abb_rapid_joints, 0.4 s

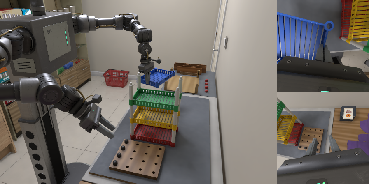R joints 68 74 -81 122 -39 -30 -75, 540 -380 294, 68 18 -71, 26 -96 0, 38. L joints 92 30 -103 94 -72 -4 -48, 573 217 245, 13 -6 -99, -36 -93 1, 3. Torso joints 930. Base. Camera 788 -986 781, -20 87 -45, 98 22 -1
T_ROB_R: MoveAbsJ [68.2,74.3,-80.9,122.4,-39.2,-30.3,-74.8], vmax, fine, tool0;
T_ROB_R: g_MoveTo 38.3;
T_ROB_L: MoveAbsJ [91.6,30.2,-102.9,93.6,-71.7,-4.4,-48.1], vmax, fine, tool0;
T_ROB_L: g_MoveTo 3.3;
Set_torso [929.5];
Set_base [0.0,0.0,0.0];

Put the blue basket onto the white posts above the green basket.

T_ROB_R: MoveAbsJ [69.9,74.4,-83.2,122.4,-38.3,-30.2,-74.8], vmax, fine, tool0;
T_ROB_L: MoveAbsJ [102.5,26.6,-108.3,97.2,-69.0,5.4,-58.7], vmax, fine, tool0;
T_ROB_L: g_MoveTo 0.0;
